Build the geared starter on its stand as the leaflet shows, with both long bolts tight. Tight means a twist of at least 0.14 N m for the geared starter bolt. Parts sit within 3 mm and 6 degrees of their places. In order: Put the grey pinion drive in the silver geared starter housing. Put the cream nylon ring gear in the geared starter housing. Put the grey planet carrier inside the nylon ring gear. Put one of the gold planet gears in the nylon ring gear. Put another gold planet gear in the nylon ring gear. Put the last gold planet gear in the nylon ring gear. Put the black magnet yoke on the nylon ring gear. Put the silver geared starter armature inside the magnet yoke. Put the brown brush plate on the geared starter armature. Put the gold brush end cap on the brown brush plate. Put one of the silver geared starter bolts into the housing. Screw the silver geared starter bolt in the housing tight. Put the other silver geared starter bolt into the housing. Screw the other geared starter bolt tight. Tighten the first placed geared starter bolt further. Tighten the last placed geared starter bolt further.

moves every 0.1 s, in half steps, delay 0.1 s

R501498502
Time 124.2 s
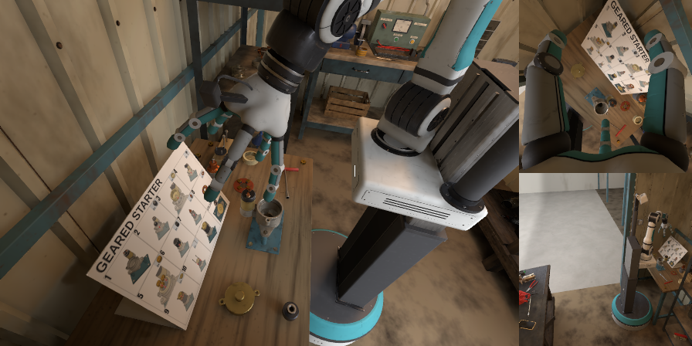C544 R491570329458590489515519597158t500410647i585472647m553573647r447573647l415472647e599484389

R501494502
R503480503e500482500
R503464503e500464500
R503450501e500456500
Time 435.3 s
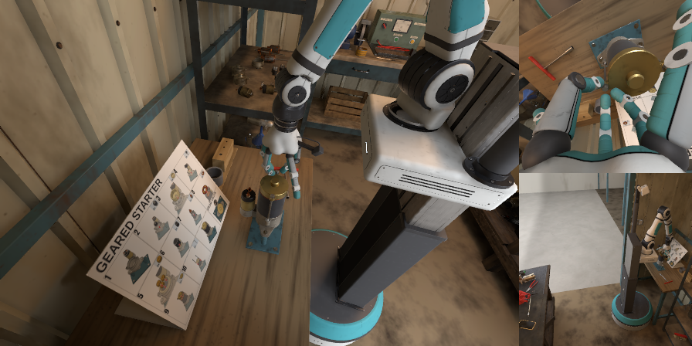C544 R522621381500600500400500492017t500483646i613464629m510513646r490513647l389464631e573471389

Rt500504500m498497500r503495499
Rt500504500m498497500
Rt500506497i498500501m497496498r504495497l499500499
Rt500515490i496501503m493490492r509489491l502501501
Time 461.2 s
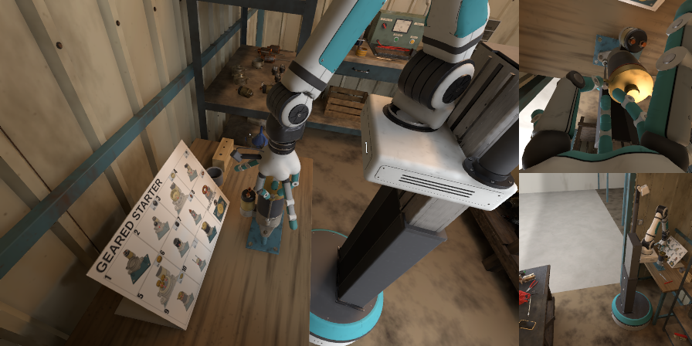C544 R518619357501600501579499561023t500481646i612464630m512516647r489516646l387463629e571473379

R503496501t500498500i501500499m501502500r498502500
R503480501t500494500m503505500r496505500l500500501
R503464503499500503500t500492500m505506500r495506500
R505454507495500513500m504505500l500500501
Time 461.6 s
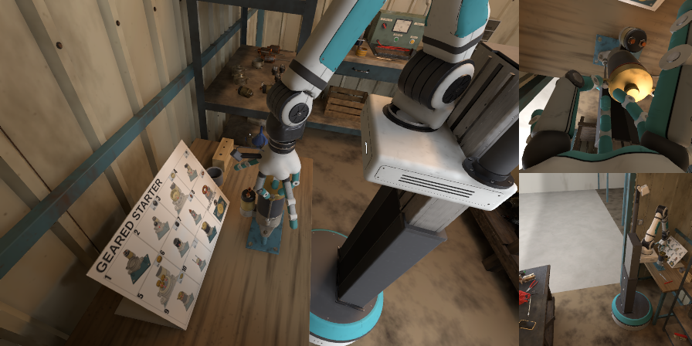C544 R518618357501600501579499561027t500478646i613463629m513518646r487517646l387463629e572472380

R506452510491500521500
R508448514489500526500
R509448516489500526500l499500499
R506456515492500523500
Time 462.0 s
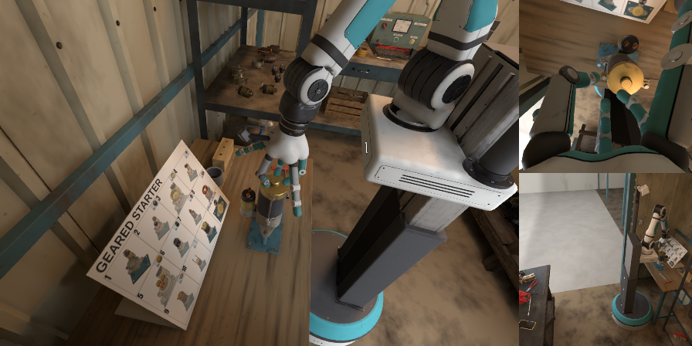C544 R518607358487599495578513561039t500472646i613464629m516522646r484522646l388464630e586466386

R505470511494500517500l498499498
R502484506
hold
hold
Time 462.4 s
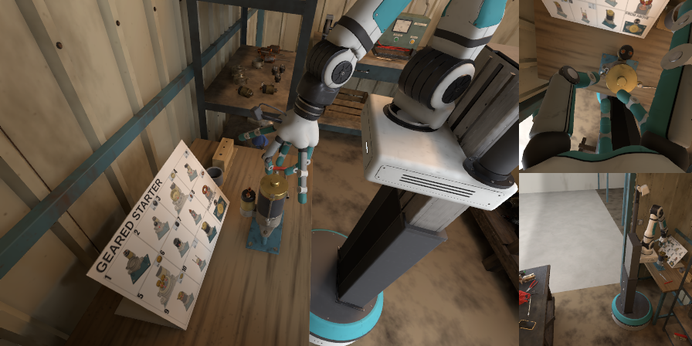C544 R519600360474596490576526560039t500472646i613464629m517522647r484522646l388463630e598464391

hold
hold
hold
hold
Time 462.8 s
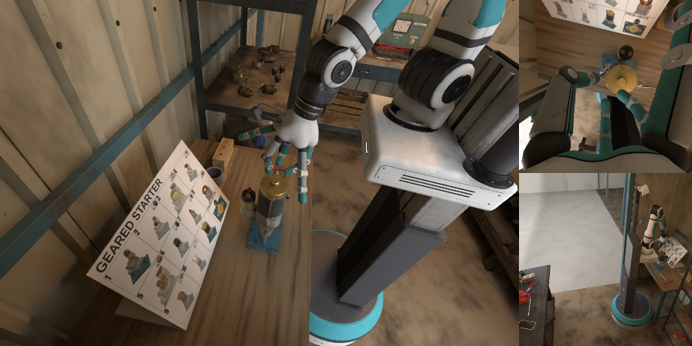C544 R518600360475596490576526560039t500472646i613464629m517522647r484522646l387463629e598464391

hold
hold
hold
hold
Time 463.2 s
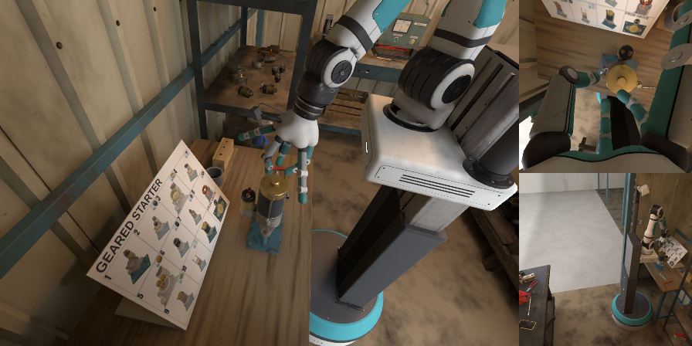C544 R518600360475596491576526560039t500472646i613464629m517522647r484522646l387463629e598464391

hold
hold
hold
hold
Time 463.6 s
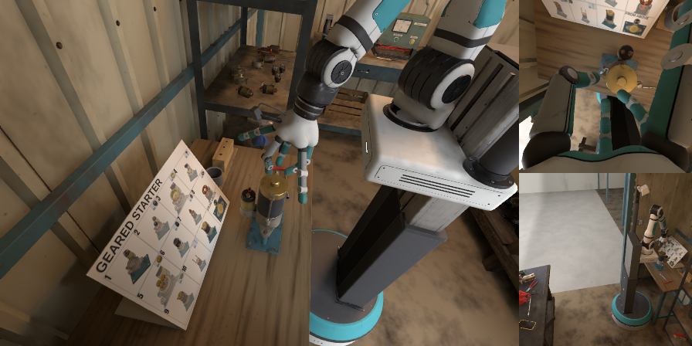C544 R518600360475596491576526560039t500472646i613464629m517522647r484522646l387463629e597464391

done
